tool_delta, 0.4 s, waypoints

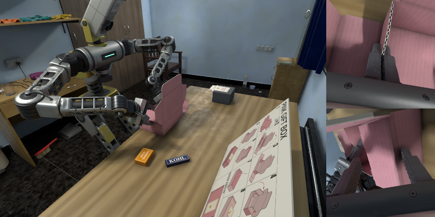R -78 433 691, 51 64 57, -34 76 -55, 65. L 29 503 863, 57 74 -36, -53 0 -85, 2. Base. Camera 528, -3 49 87, 100 6 0

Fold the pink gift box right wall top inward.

R498520511479500497485 L497501504500501500498 B500500500
